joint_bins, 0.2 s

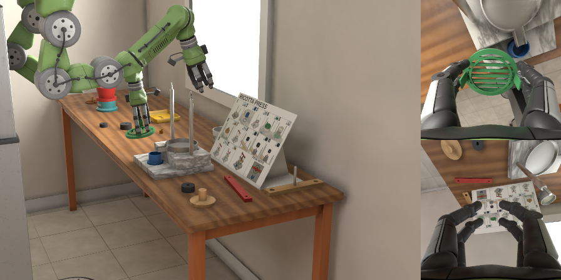R joints 1 -12 96 45 126 140 43, 564 -201 1134, 34 0 -94, 11 99 4, 29, tips 18 -23 146, 18 22 147, -18 22 146, -18 -23 147. L joints -11 -37 74 70 42 -122 120, 449 128 921, 16 -2 -99, -38 -92 -4, 85, tips 18 54 150, 18 -46 150, -18 -63 148, -18 64 148. Torso joints 770. Base. Camera -258 -1965 1540, 41 86 -30, 90 -43 0

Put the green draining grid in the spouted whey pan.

128 128 128 128 128 128 128 59 128 128 128 128 128 128 128 128 128 128 128 128 113 137 139 106 132 121 174 171 128 128 128 128 128 128 128 128 128 128 128 128 128 128 128 128
